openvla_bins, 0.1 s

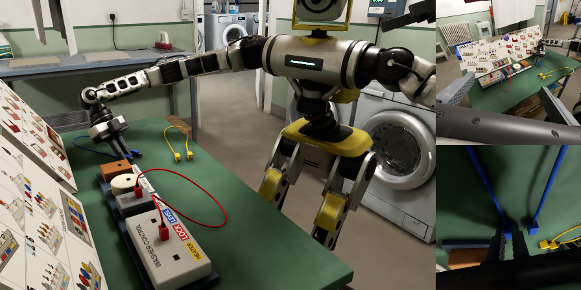R -289 35 1008, 51 86 7, 50 -36 79, 13. L 346 -240 609, -95 29 12, 9 -12 99, 110. Base. Camera 461, -1 -91 -41

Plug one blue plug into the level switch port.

128 123 126 128 128 128 0 128 128 128 128 128 128 255 128 128 128
